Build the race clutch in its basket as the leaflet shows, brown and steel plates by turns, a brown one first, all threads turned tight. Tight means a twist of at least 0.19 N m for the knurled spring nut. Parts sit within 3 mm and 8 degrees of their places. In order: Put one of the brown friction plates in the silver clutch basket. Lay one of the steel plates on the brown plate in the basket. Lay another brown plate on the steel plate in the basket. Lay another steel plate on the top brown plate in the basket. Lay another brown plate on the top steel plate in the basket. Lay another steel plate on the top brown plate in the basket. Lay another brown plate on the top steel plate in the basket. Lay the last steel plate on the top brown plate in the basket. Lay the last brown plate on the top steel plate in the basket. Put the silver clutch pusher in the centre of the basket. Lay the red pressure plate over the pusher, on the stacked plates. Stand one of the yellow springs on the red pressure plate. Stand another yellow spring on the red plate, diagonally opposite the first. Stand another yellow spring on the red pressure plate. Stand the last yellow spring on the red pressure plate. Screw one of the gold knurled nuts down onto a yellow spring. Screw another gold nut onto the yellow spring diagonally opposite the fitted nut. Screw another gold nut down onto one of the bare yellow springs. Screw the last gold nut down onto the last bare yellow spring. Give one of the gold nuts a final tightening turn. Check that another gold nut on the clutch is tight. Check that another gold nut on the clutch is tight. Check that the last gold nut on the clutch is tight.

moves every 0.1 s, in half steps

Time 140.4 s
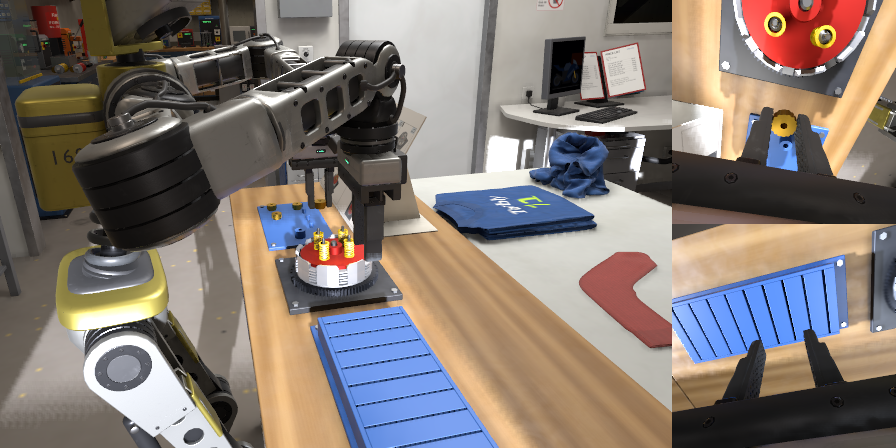C522 R510568400501600500479500598040e466528344 L494587492500600500403500475024e462521559

L538488417500464500500
L537496421500466500500
L538502423498466498500
L534506426498466498500
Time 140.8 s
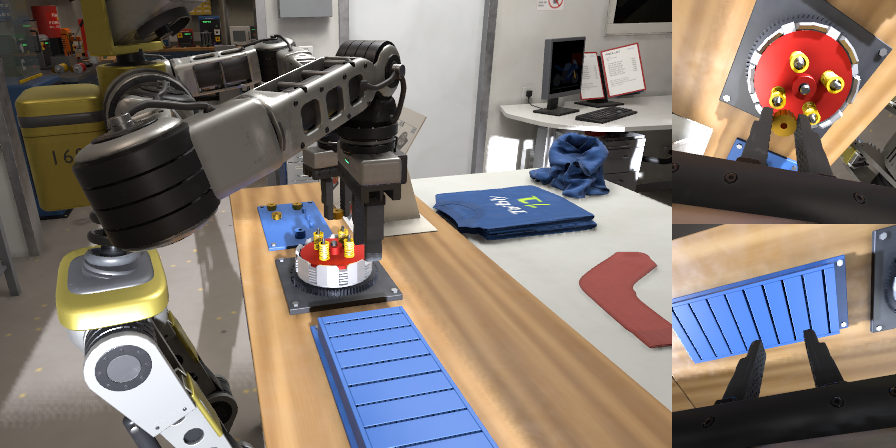C522 R510568400501600500479500598040e466528344 L502586475499600500413499450024e471521542

L531506433500470498500
L523504451500478498500
L514502469500486500500
L507502484500492500500
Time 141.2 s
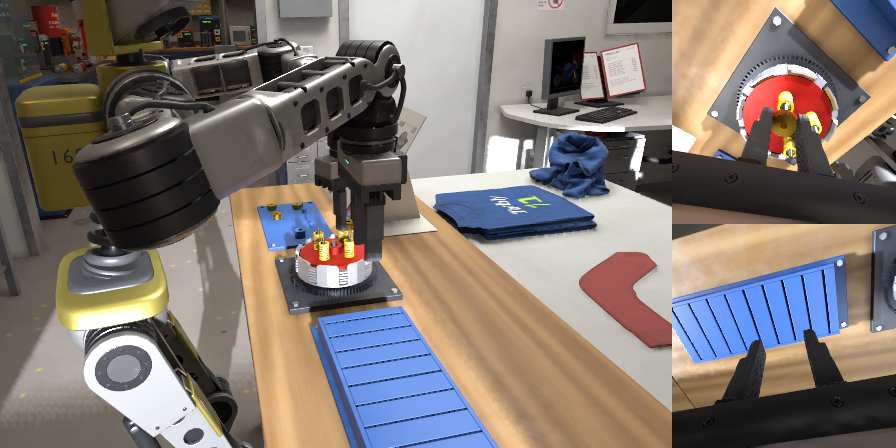C522 R510568400501600500479500598040e466528344 L506587465500600500422500437024e474523529

hold
hold
hold
hold
L500504502
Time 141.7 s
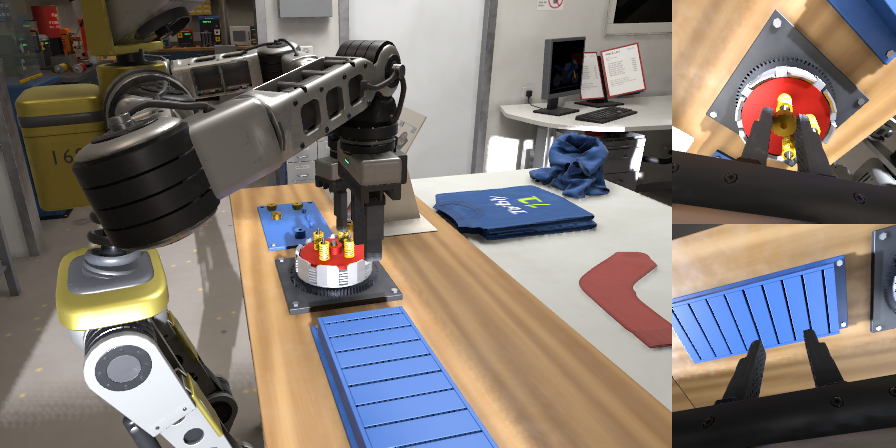C522 R510568400501600500479500598040e466528344 L506587465500600500422500437024e474523529

L500510502
L500518502
L500520500
L500516500
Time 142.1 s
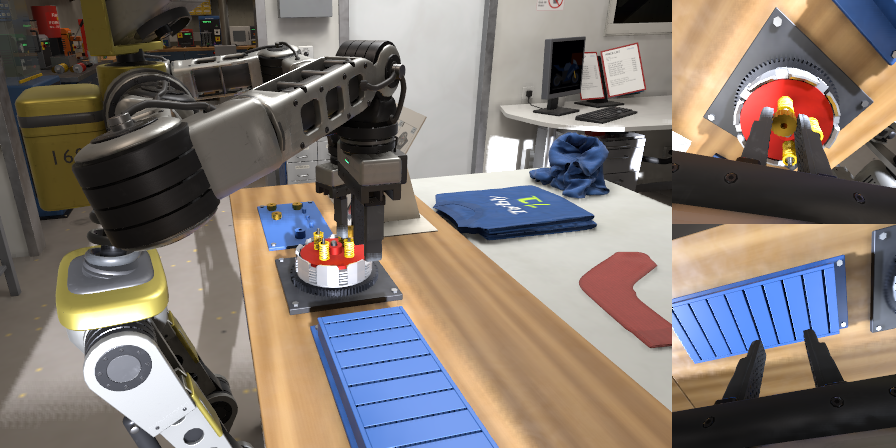C522 R510568400501600500479500598040e466528344 L506591465500600500422500437024e474525529

L500512500500508498500
L500508502500546498500
L500504502500588500500
L500504502500608500500
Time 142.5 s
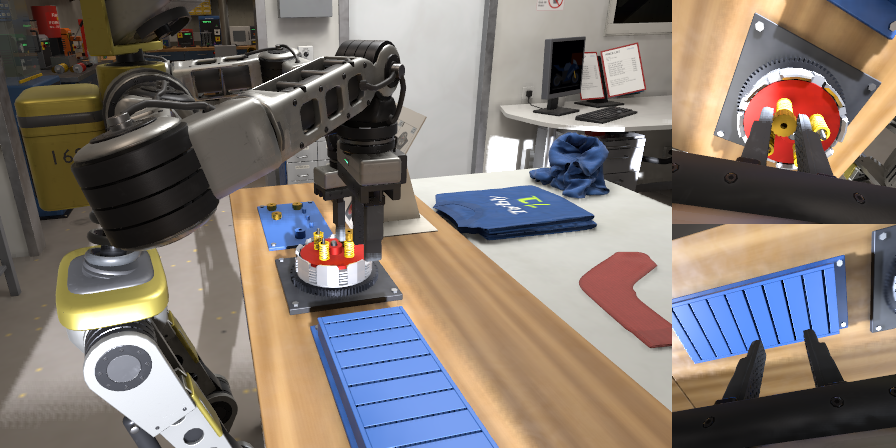C522 R510568400501600501479500598040e466527344 L506592465500600499406500466024e474526529

L500504502500612500500
R500500500 L500504502502612500500
L500504502502612500500
L500504502500612500500
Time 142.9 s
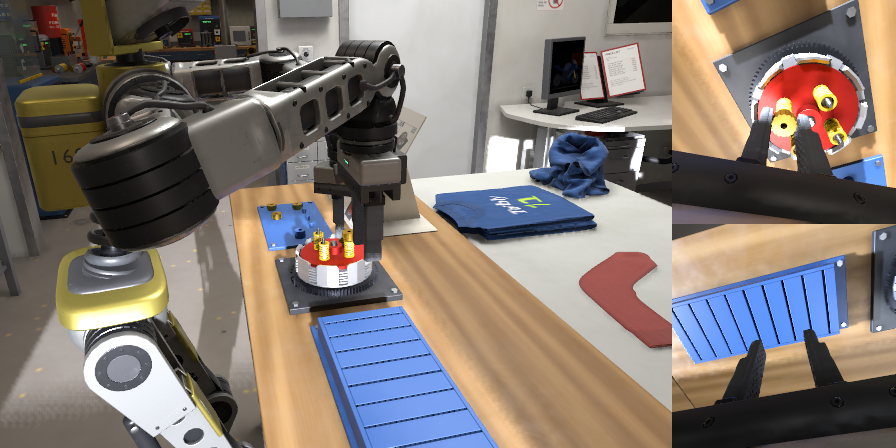C522 R510568400501600501479500598040e466527344 L506592465500600500412500547024e475527529

L500504502500612500500
L500504502500614498500
L500504502500614498500
L500504502502612500500
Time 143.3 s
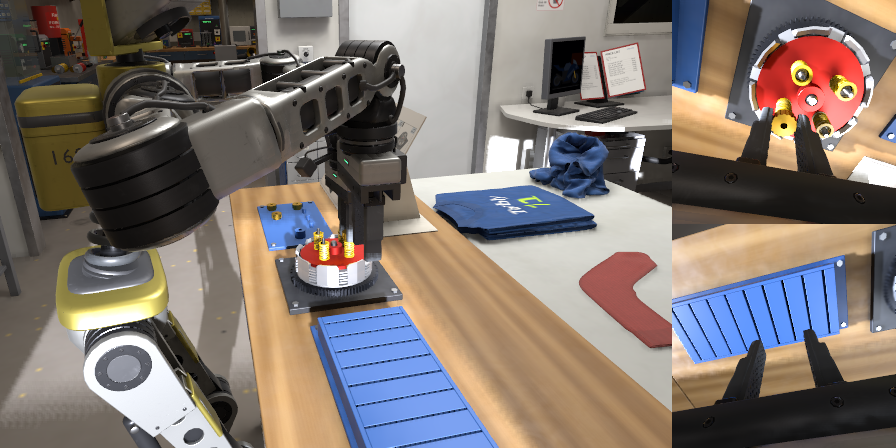C522 R510568400501600501479500598040e466527344 L506592465500600499476501597024e475529530

L500504502502612500500
L500504502500612500500
L500504502500606500500
L500504502500566500500
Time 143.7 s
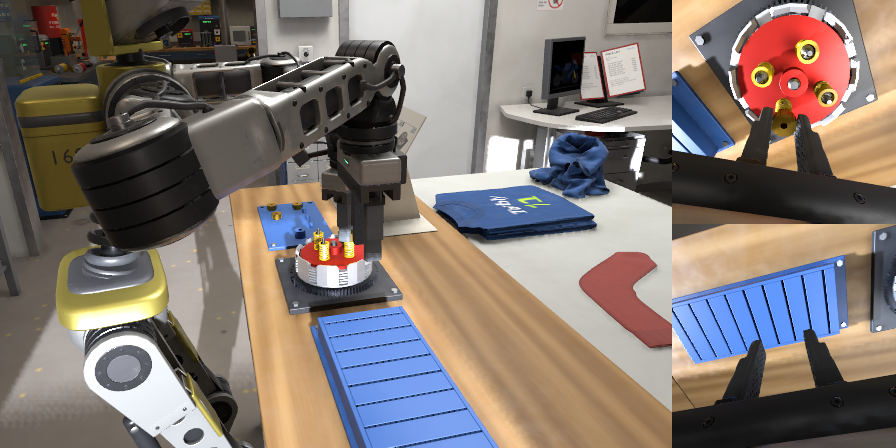C522 R510568400501600501479500598040e466527344 L506592465500600499554501584024e475530530

L500504502500524500500
hold
hold
L500504502500454500510
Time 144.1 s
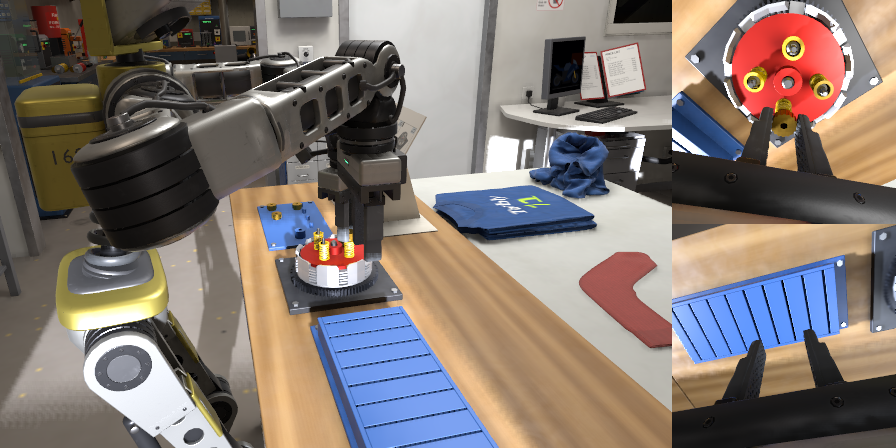C522 R510568400501600501479500598040e466527344 L506592465500600499562501578024e475530530

L500504502500408500500
L502500500500390500500
L500498498500390500500
L500500498500390500500e500488498
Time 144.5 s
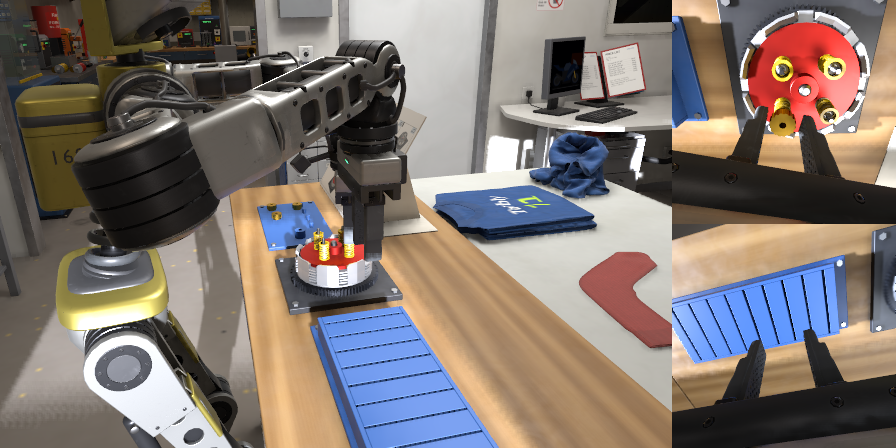C522 R510568400501600500479500598040e466528344 L506592465500600500492500600034e475529530

L500500500500390500500
L500500500500388500500
L500500500500388500500
L500498500500390500500
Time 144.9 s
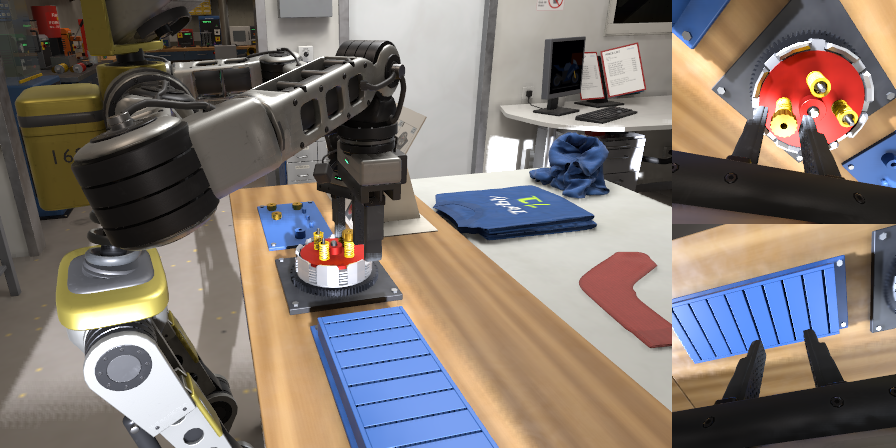C522 R510568400501600500479500598040e466527344 L506592465500600500421500561034e475527529

L500498500500390500500
L500500500498388500500
L500500500500388500500
L500500502500388500500
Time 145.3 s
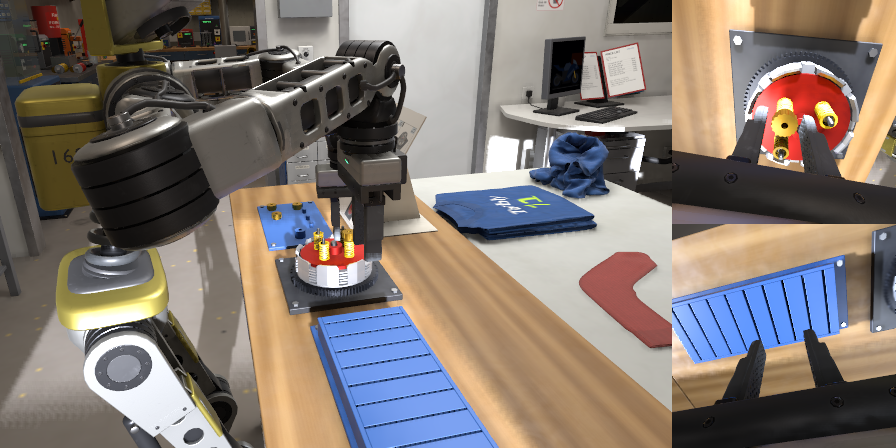C522 R510568400501600500479500598040e466527344 L506592465500600500402500482034e474526529

L500500500500390500500
L500500500500390500500
L500500498500388500500
L500500500500388500500
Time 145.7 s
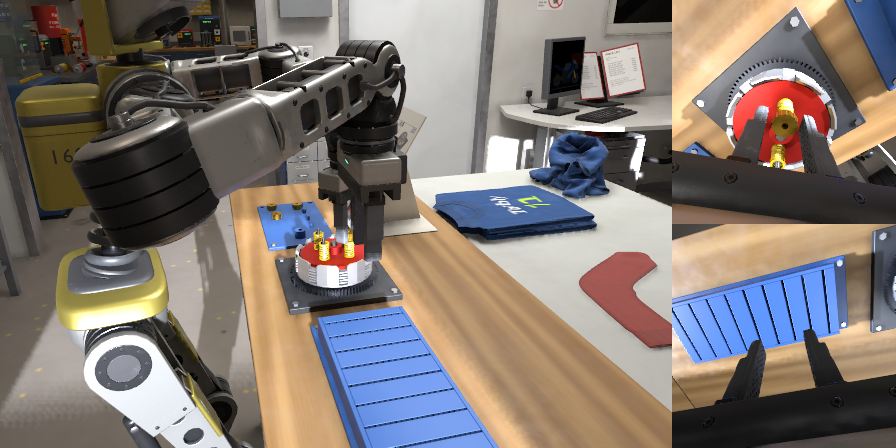C522 R510568400501600500479500598040e466527344 L506592465500600500448500415034e474525529

L500500500500388500500
L500500500500390500500
L500500500500390500500
L500500500500388500500e497480496
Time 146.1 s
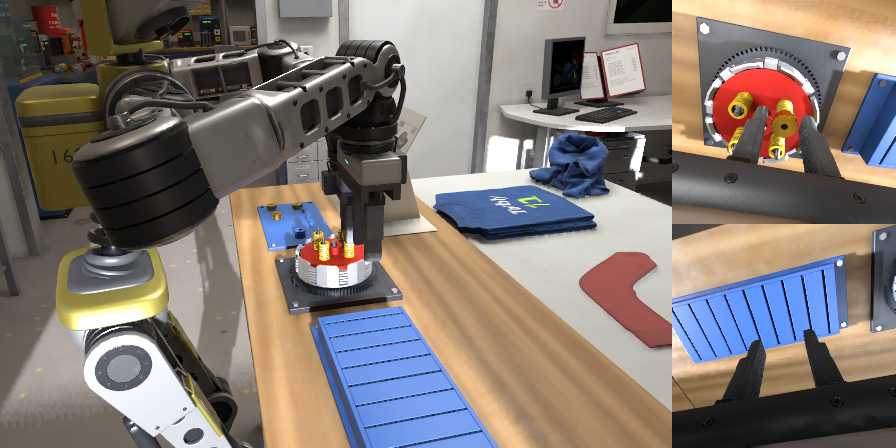C522 R510568400501600500479500598040e466527344 L506592465500600500528500404034e474523528

L500500500500388500500
L500498500500390500500
L500500500500404500467
L500500500500482500500
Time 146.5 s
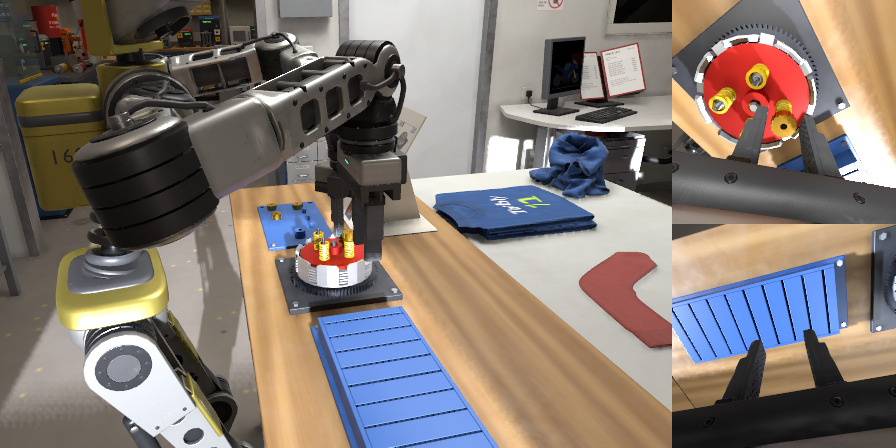C522 R510568400501600500479500598040e466527344 L506592465500600500588500453024e474519527

L500500500500566500500
L500500500500604500500
L500500500500610500500
L500500500500610500500
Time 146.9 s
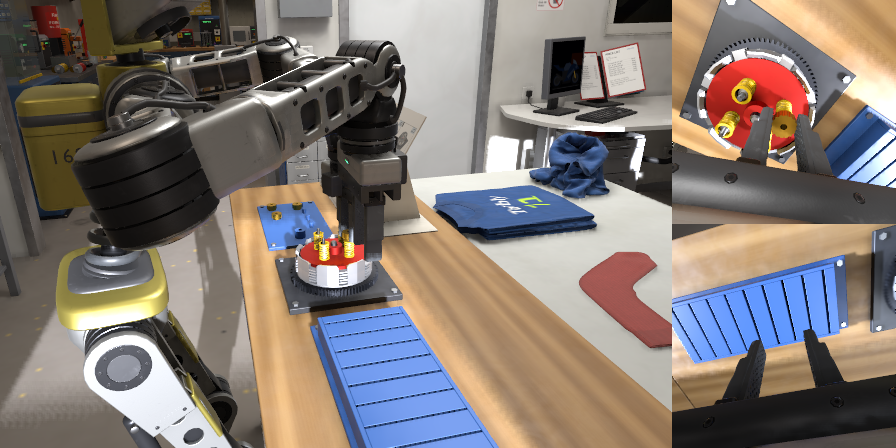C522 R510568400501600501479500598040e466527344 L506592465500600500543500410023e474521528

L498500500500612500500
L498500500500612500500
L498500502500612500500
L498500502500610500500
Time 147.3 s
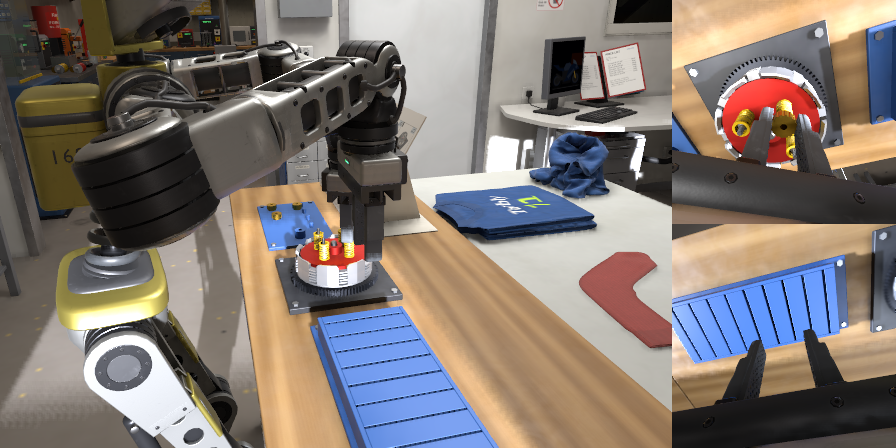C522 R510568400501600501479500598040e466527344 L506592465500600500462500408023e474524528

L498500502500610500500
L498500502500612500500
L498500502500612500500
L501500504500610500500
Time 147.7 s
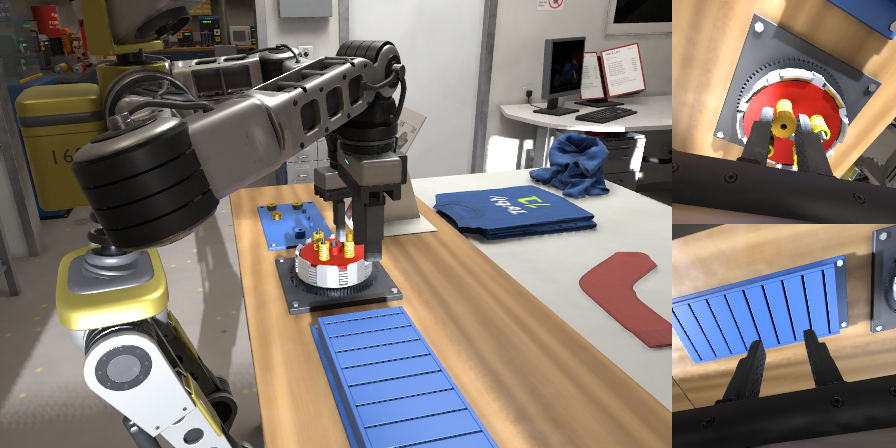C522 R510568400501600501479500598040e466527344 L506592465500600499406500466023e474526529

L501500504502610500500
L501500504502612500500
L501500504500612500500
L501500504500610500500
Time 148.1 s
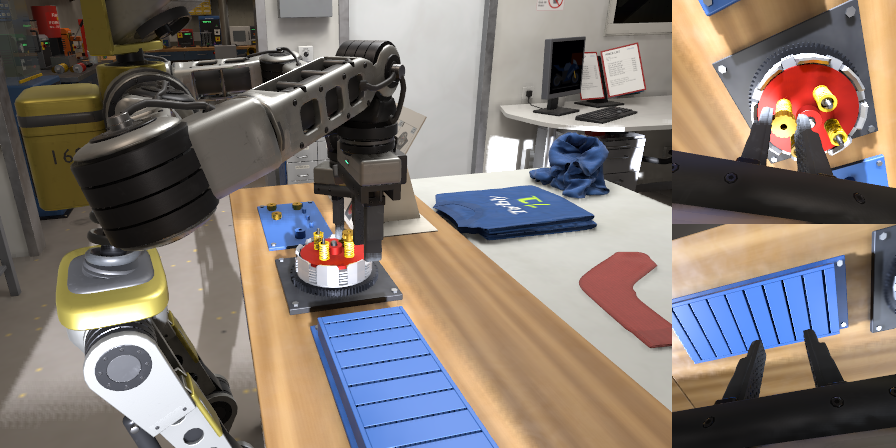C522 R510568400501600501479500598040e466527344 L506592465500600499412500548023e475527529

L503500504500610498500
L503500504500612498500
L503500504502612498500
L502500502502610498500
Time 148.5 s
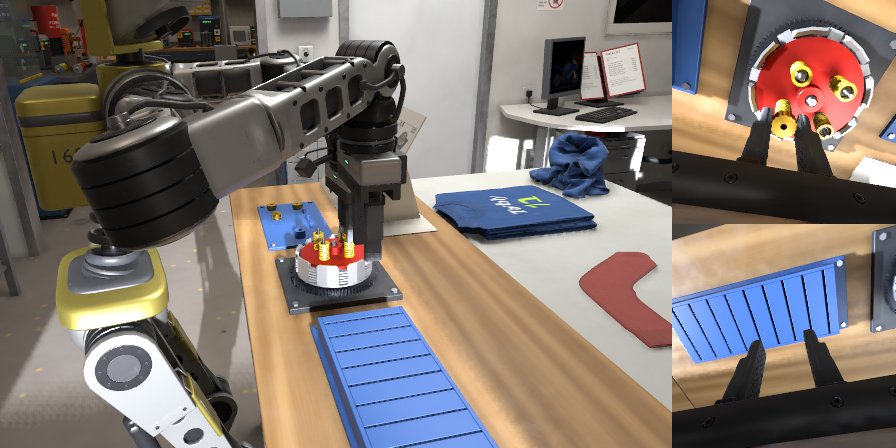C522 R510568400501600501479500598040e466527344 L506592465500600500476500597023e475529529

L502500502500610498500
L502500502500612500500
L502500502500604500500
L502500502500564498500
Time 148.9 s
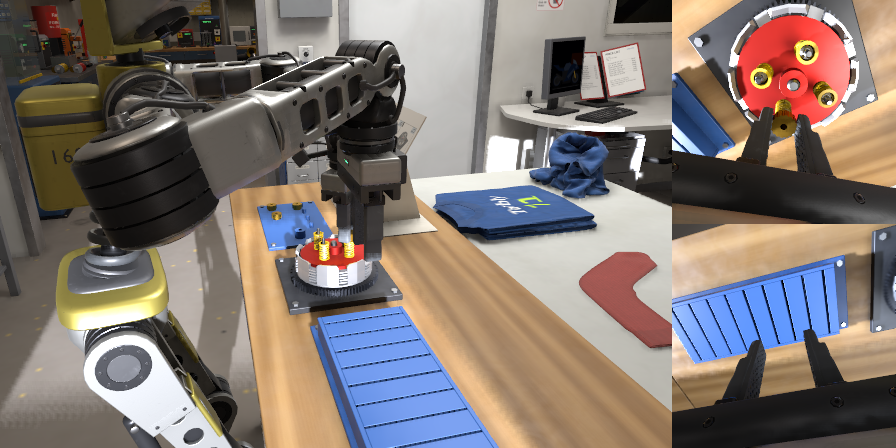C522 R510568400501600500479500598040e466527344 L506592465500600500554500584023e475529530

L502500500500522498500
L502500500500504500500
hold
hold
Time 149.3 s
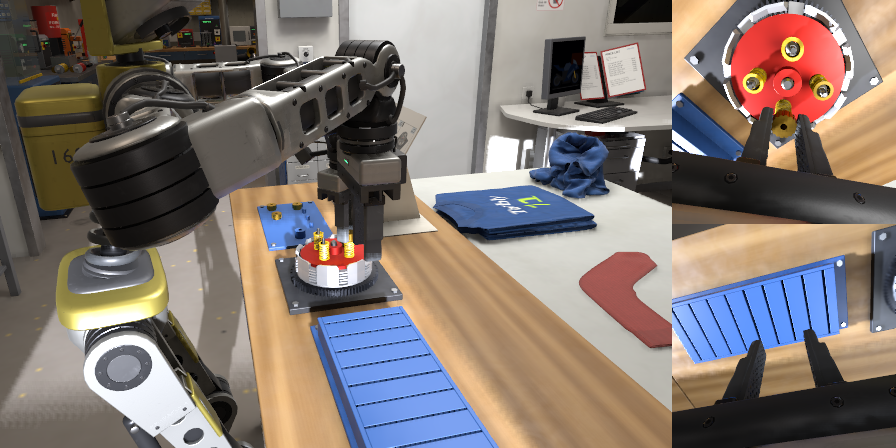C522 R510568400501600500479500598040e466527344 L506592465500600500563500578023e475530530

L502500500500452500510
L502500500500406500500
L502500500500390500500
L500500500500388500500
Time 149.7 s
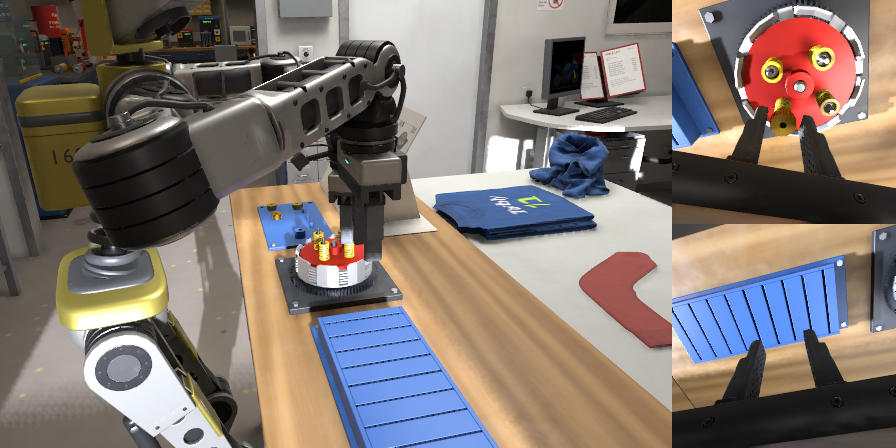C522 R510568400501600500479500598040e466527344 L506592465500600500513500599033e475529530

L500500500500388500500
L500500500500390500500
L500500500500390500500
L498500500500388500500
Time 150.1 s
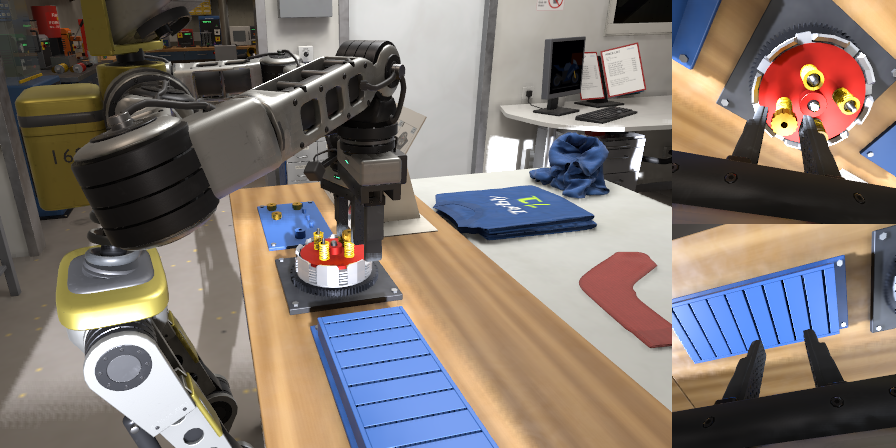C522 R510568400501600500479500598040e466527344 L506592465500600500435500576033e475528529

L500500500498388500500
L500500500498390500500e498488502
L500500500500390500500
L500500500500388500500
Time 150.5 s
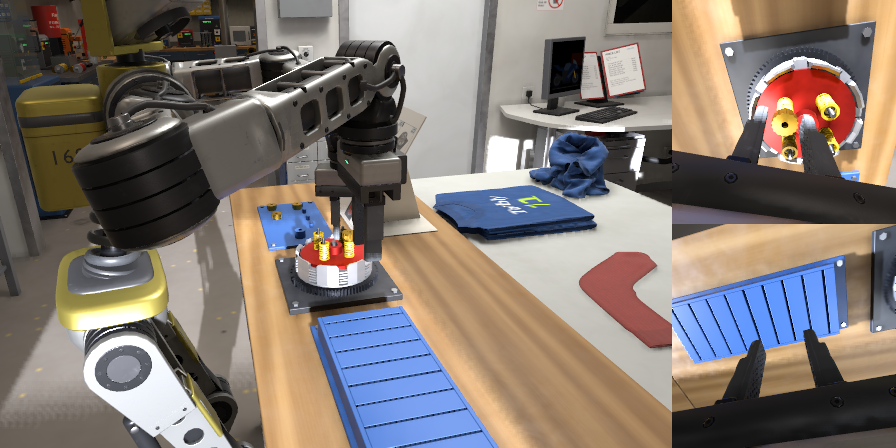C522 R510568400501600500479500598040e466528344 L506592465500600500400500503033e474526529

L500500500500388500500
L500500500500388500500
L500500500500390500500
L500500500500390500500
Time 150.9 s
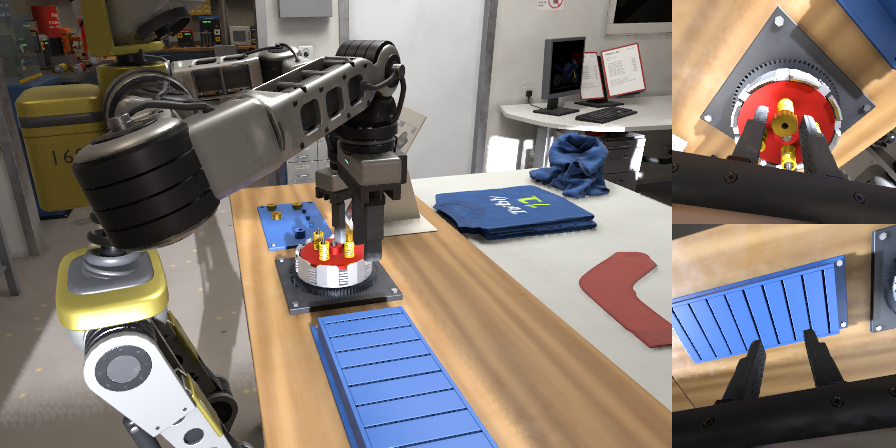C522 R510568400501600501479500598040e466528344 L506592465500600500431500428033e474525529

L500500500500388500500
L500500500500388500500
L500500500498390500500
L500500500498390500500
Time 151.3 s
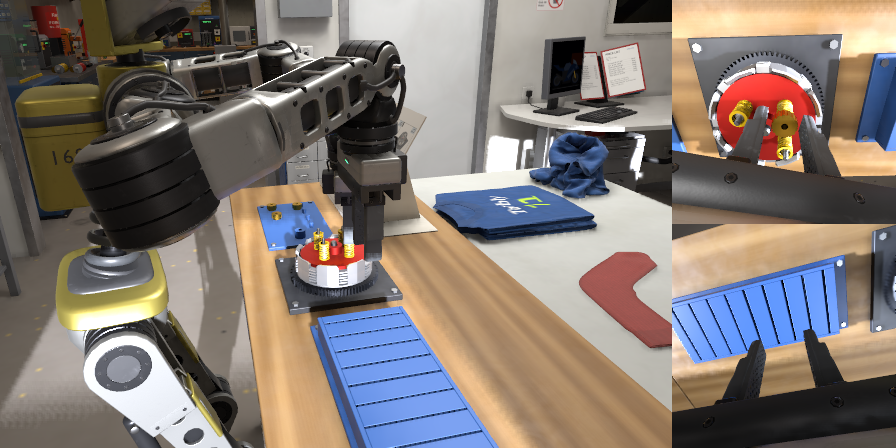C522 R510568400501600501479500598040e466528344 L506592465500600500507500400033e474523528

L500500500500388500500
L500500500500388500500
L500500500500390500500
L500500500500404502467
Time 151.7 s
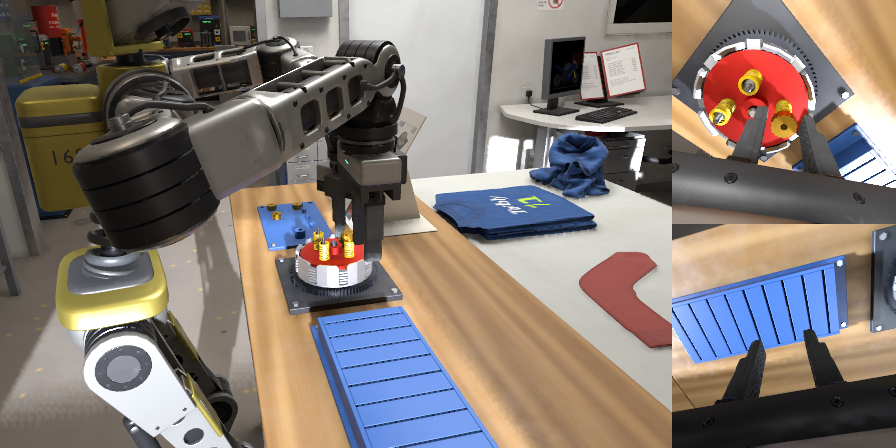C522 R510568400501600500479500598040e466528344 L506592465501600500579499439033e474521528

L500500500500482500500
L500500500500564500500
L500500500500604500500
L500500500500612500500
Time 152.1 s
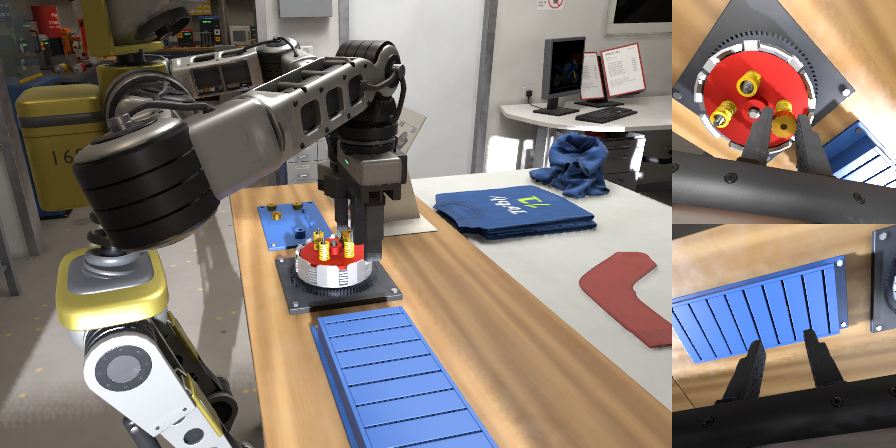C522 R510568400501600500479500598040e466528344 L506592465500600500561500421023e474522528

L500500500500612500500
L500500500500610500500
L500500500500610500500
L498500502500612500500
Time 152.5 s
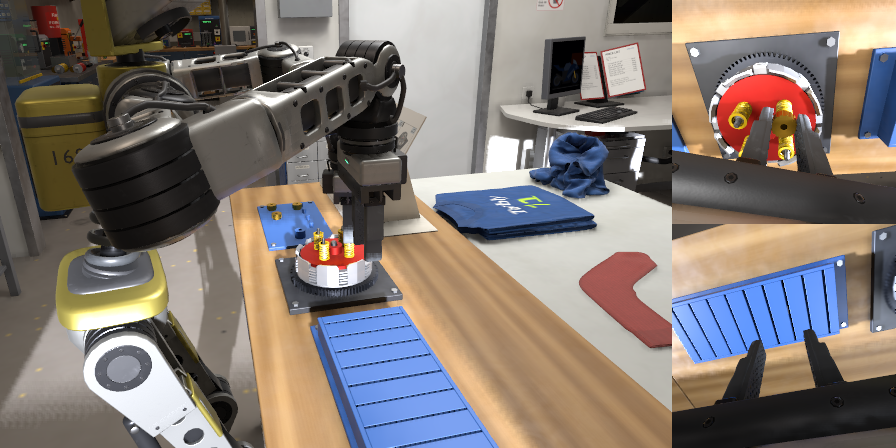C522 R510568400501600501479500598040e466528344 L506592465500600500482500402023e474524528

L498500502500612500500
L498500502500610500500
L500500502500610498500
L500500502500612498500
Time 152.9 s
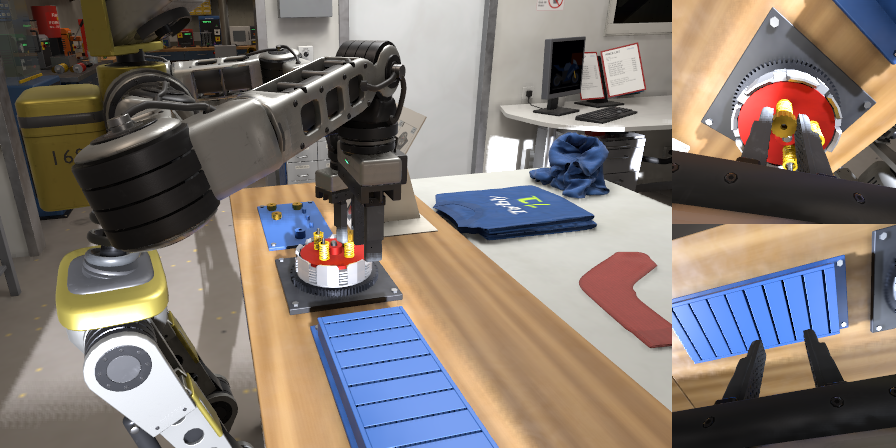C522 R510568400501600501479500598040e466528344 L506592465500600499415500447023e474526529

L500500502502612500500
L501500504502612500500
L501500504500612500500
L501500504500610498500
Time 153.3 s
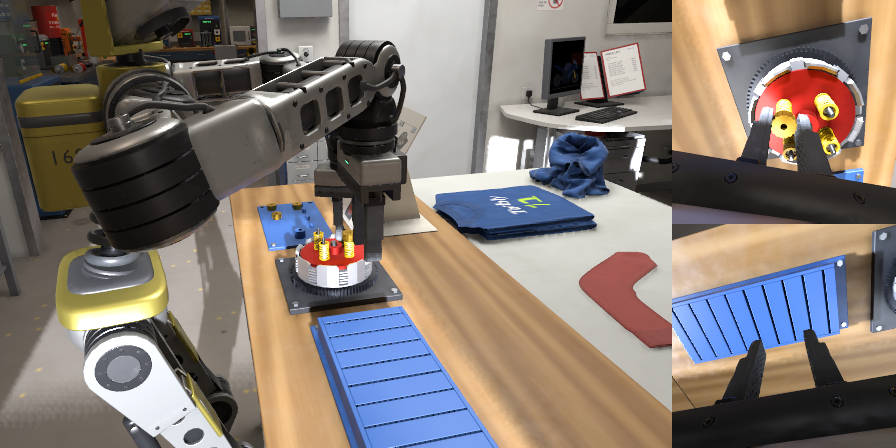C522 R510568400501600501479500598040e466528344 L506592465500600500404500528023e475528529

L501500504500610498500
L501500504502610498500
L502500502502612498500
L502500502500612500500
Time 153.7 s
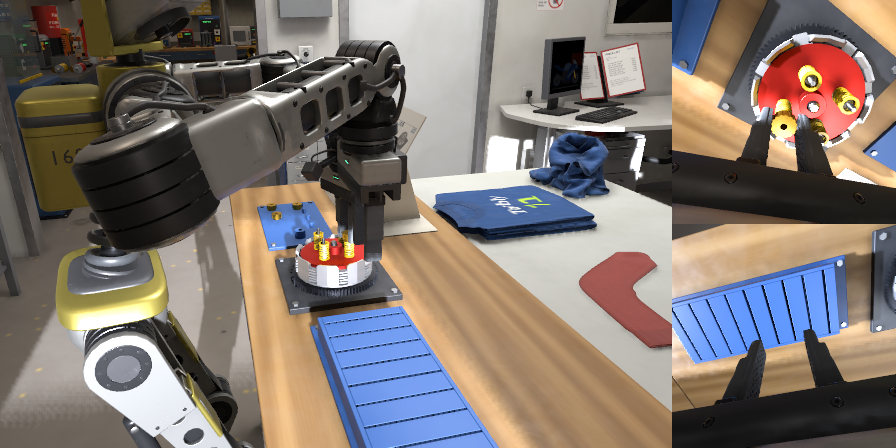C522 R510568400501600501479500598040e466528344 L506592465500600500456500590023e475529530

L502500502500610500500
L502500502500610498500
L502500502500612498500
L502500502500604498500
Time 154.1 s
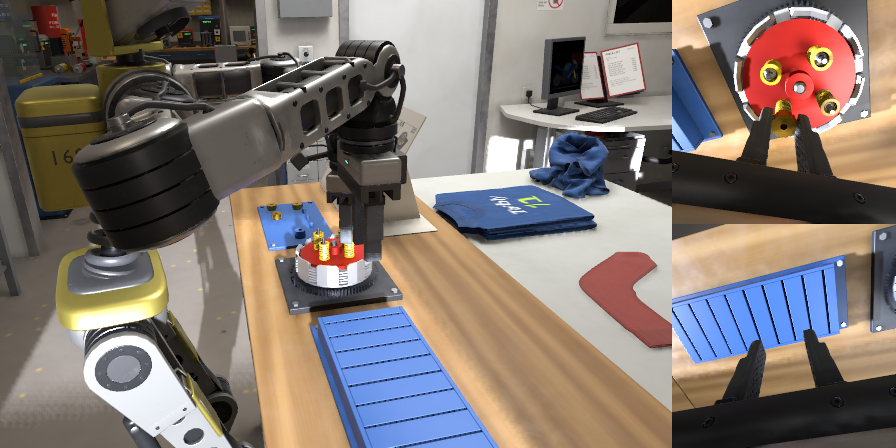C522 R510568400501600501479500598040e466528344 L506592465500600499538501593023e475530530

L502500502500564498500
L502500502500524500500
hold
hold
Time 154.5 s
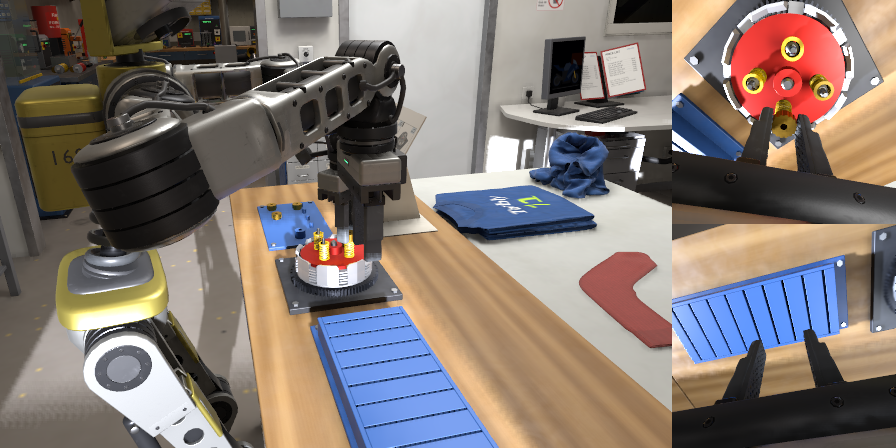C522 R510568400501600501479500598040e466528344 L506592465500600499563501578023e475530530

L502500500500452500510
L502500500500406500500
L502500502500388500500
L500500500500388500500
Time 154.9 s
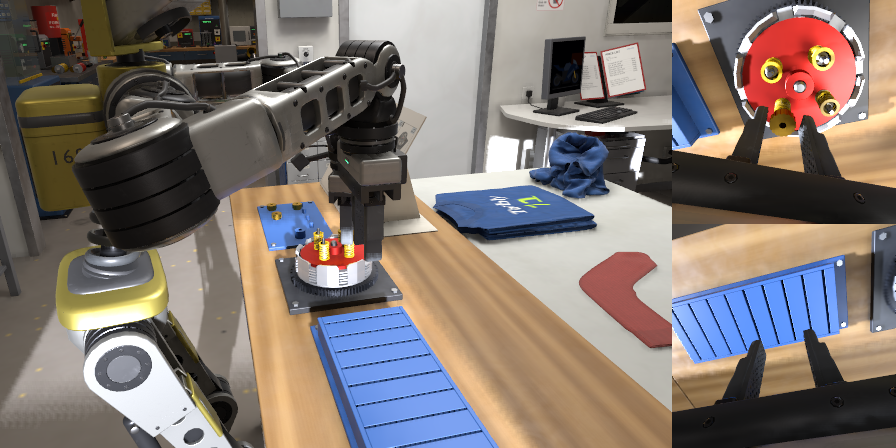C522 R510568400501600500479500598040e466528344 L506592465500600500513500599033e475530530

L500498498500388500500
L500500498500390500500e500490498
L500500500500390500500
L498500500500388500500
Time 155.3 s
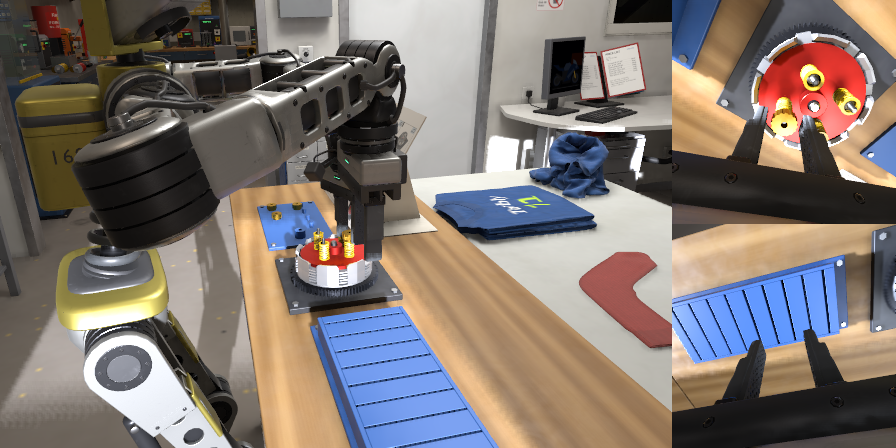C522 R510568400501600501479500598040e466527344 L506592465500600500435500576033e475528529

L500500500500388500500
L500500500498390500500
L500500500498390500500
L500500500500388500500
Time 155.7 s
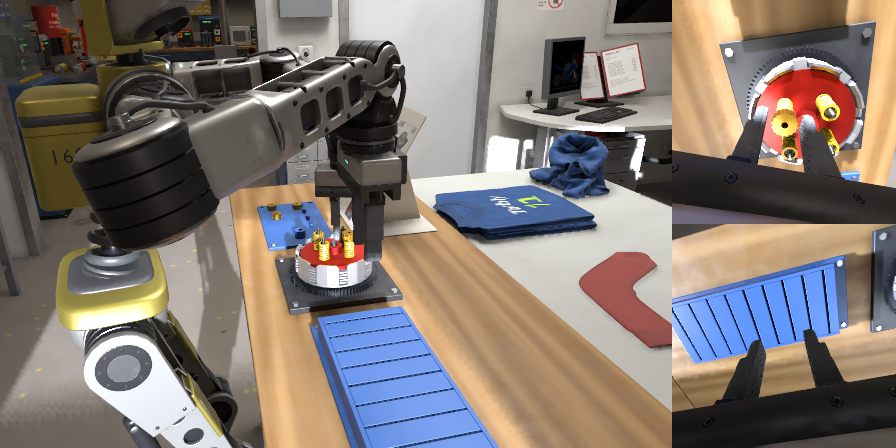C522 R510568400501600500479500598040e466527344 L506592465500600499400500503033e474527529

L500500500500388500500
L500500500500388500500
L500500500500390500500
L500500500500390500500
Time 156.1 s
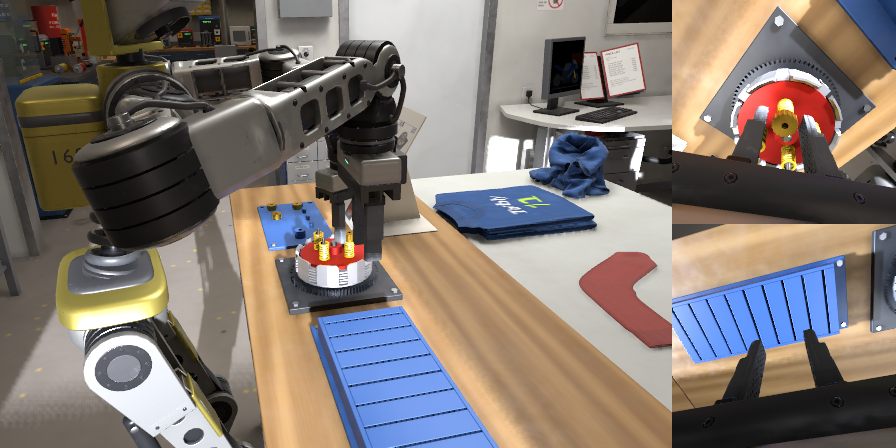C522 R510568400501600500479500598040e466527344 L506592465500600500431500428033e474526529

L500500500500388500500
L500500500500388500500e499486496
L500500500498390500500
L500500500500390500500
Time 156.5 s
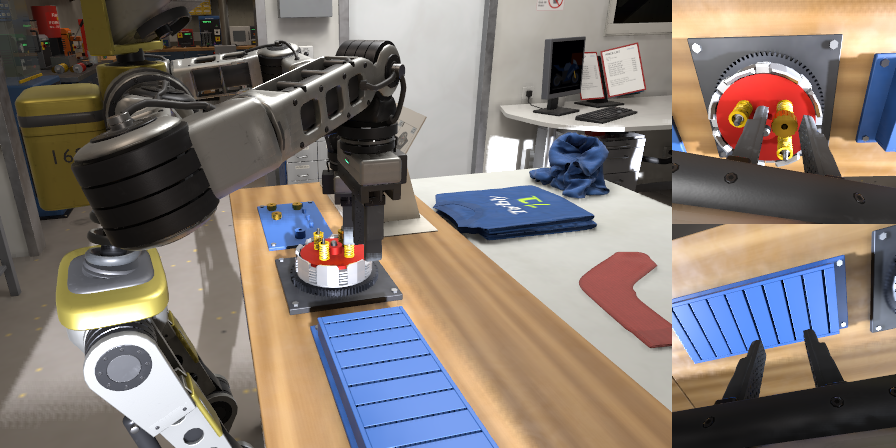C522 R510568400501600501479500598040e466527344 L506592465501600500507500400033e474523529

L500500500500388500500
L500500500500388500500
L500500500500390500500
L500500500498404500467
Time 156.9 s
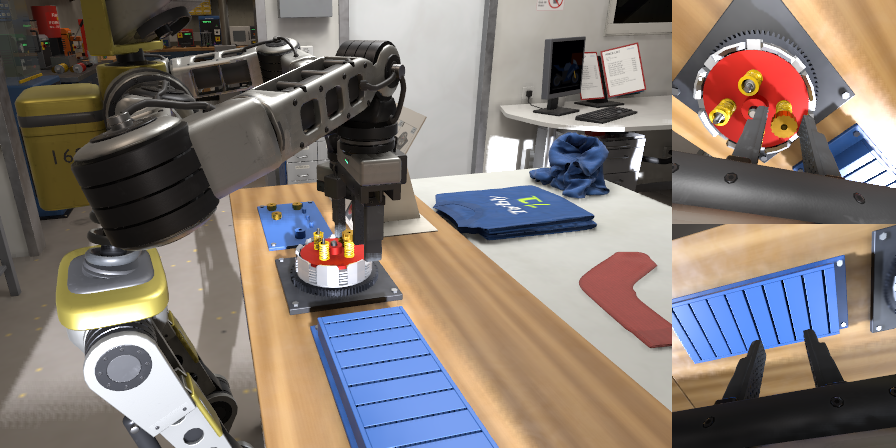C522 R510568400501600500479500598040e466527344 L506592465501600500579500438033e474521528

L500500500498480500500
L500500502500564500500
L500500500502604500500
L500500500502612500500
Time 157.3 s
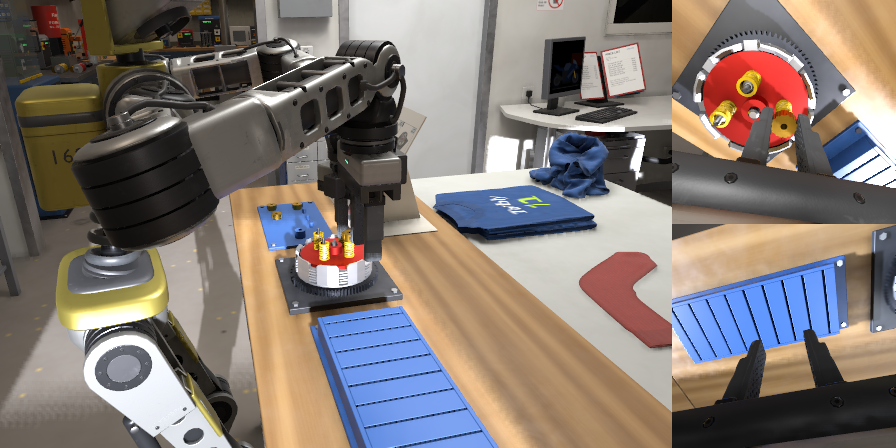C522 R510568400501600500479500598040e466527344 L506592465500600500561500421023e474522528

L500500500500612500500
L500500500500612500500
L500500502500612500500
L500500502500610500500
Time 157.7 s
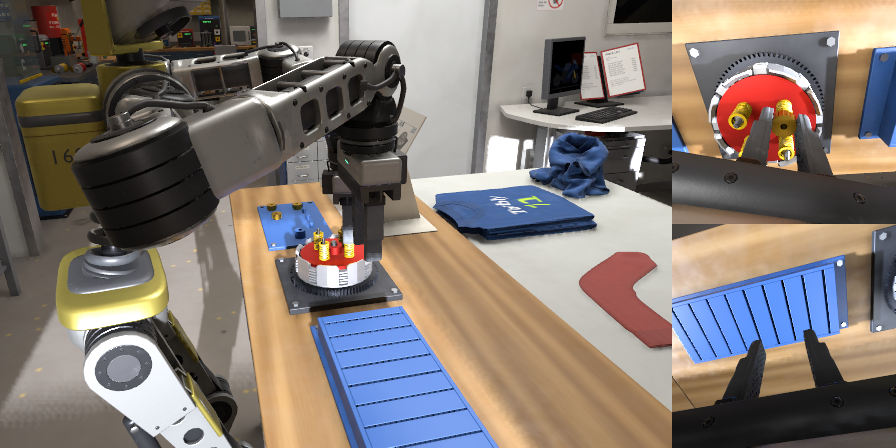C522 R510568400501600501479500598040e466527344 L506592465500600500482500402023e474524529

L500500502500610500500
L500500502500612500500
L500500502500612500500
L500500502500610498500
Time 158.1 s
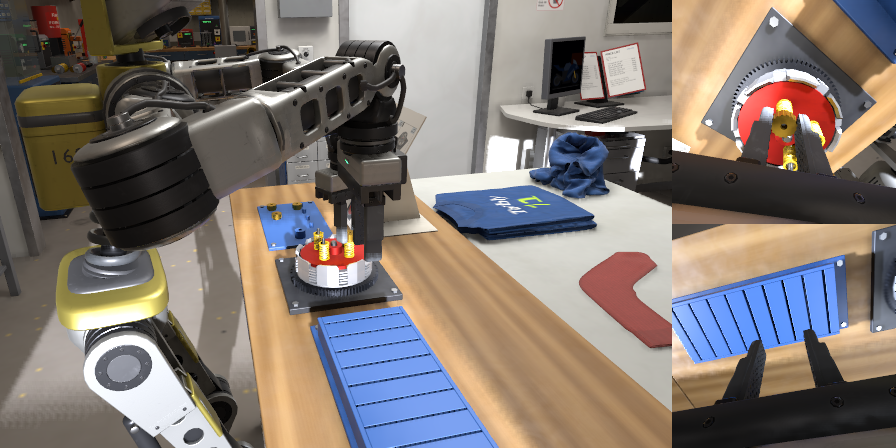C522 R510568400501600501479500598040e466527344 L506593465500600499415500448023e475526529

L500500502500610498500
L500500502502612500500
L500500502502612500500
L500500502500612498500
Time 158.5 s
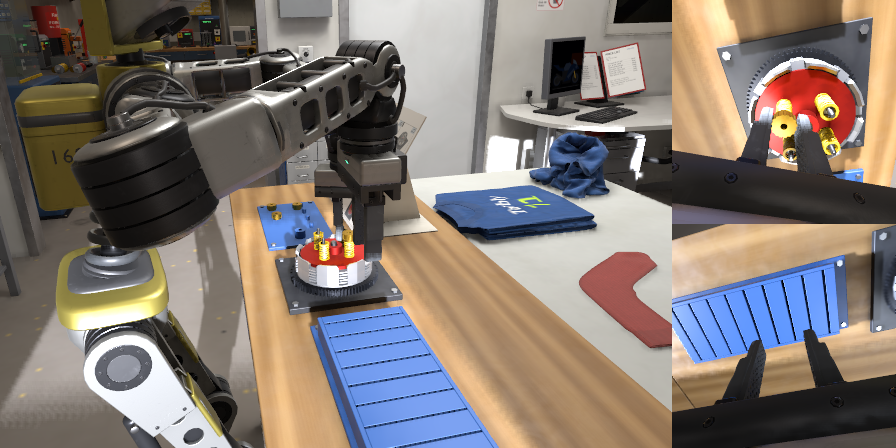C522 R510568400501600501479500598040e466527344 L506593465500600500404500528023e475528529

L500500502500610498500
L500500502500610498500
L502500502500612498500
L502500502502612500500
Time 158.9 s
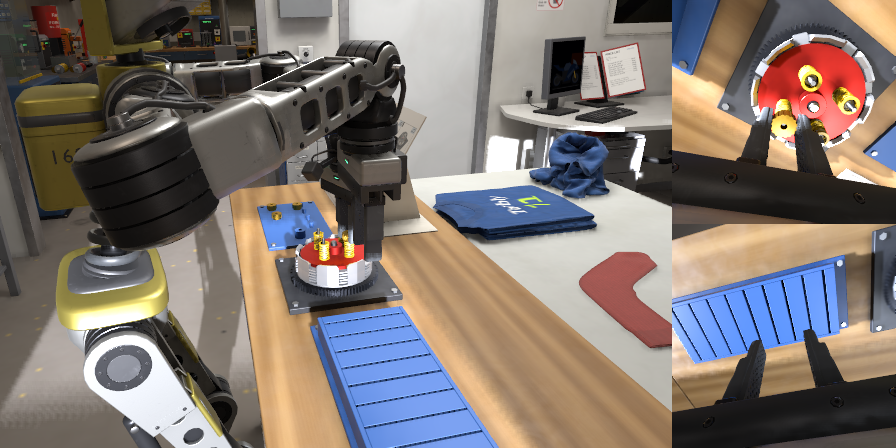C522 R510568400501600501479500598040e466527344 L506593465500600499456500590023e475529530

L502500502500612498500
L502500502500610498500
L502500502500610498500
L502500502500604500500
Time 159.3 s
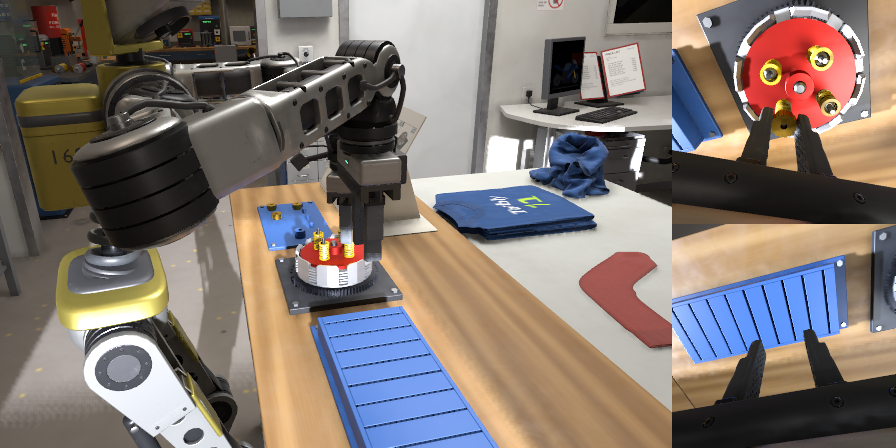C522 R510568400501600501479500598040e466527344 L506593465500600499537501593023e475530530

L502500502500566500500
hold
hold
L502500502500500498500
hold
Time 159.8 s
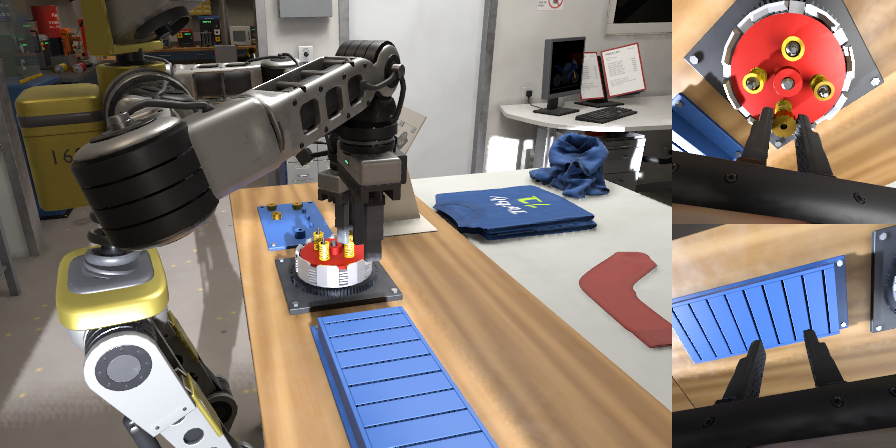C522 R510568400501600501479500598040e466527344 L506593465500600499563501578023e475530530

hold
L502500502502452500510
L502500502502406500500
L502500500500388500500
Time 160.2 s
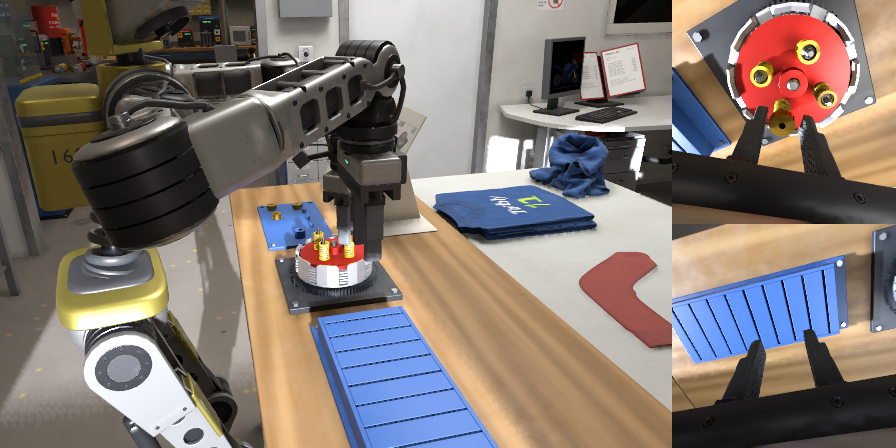C522 R510568400501600500479500598040e466527344 L506593465500600500533500594033e475530530

L500500498498388500500
L500500498500390500500
L500500500500390500500
L498500500500388500500
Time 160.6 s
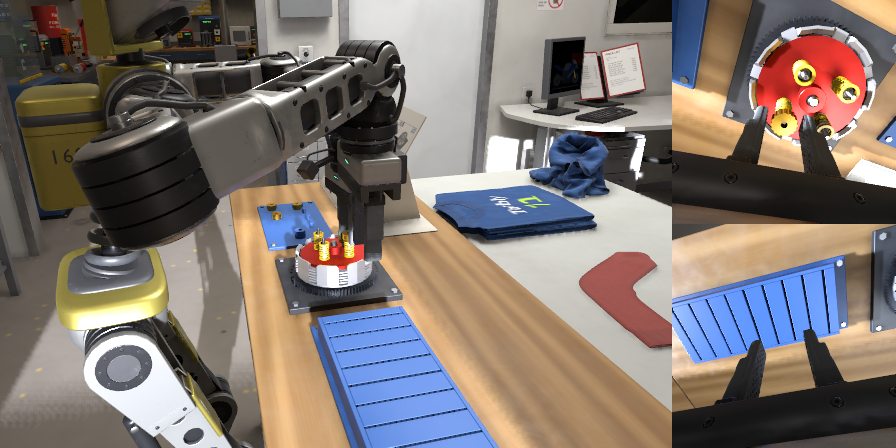C522 R510568400501600500479500598040e466527344 L506593465500600500452500588033e475529529

L498500500500388500500e498488502
L500500500500390500500
L500500500500390500500
L500500500500388500500
